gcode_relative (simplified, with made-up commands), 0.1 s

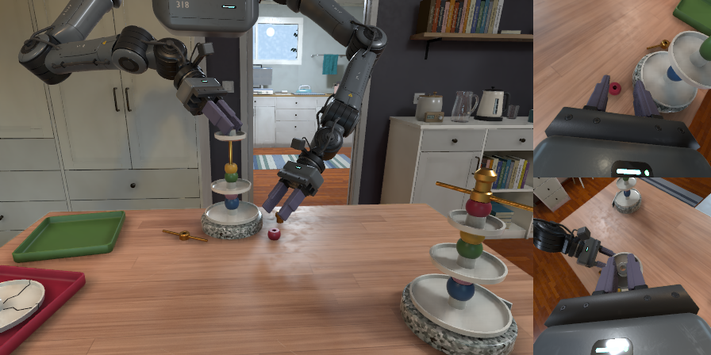R 484 18 1084, 52 56 -64, 74 -68 0, 20. L 502 115 894, 35 -68 -64, -89 -46 0, 43. Base. Camera 1161 -49 1186, -93 20 -30, 21 98 1

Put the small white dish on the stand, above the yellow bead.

T1 G91 G1 X-13.8 Y1.0 Z6.3 A0.0 B0.0 C0.0 S11.6
T2 G91 G1 X2.6 Y0.6 Z-4.6
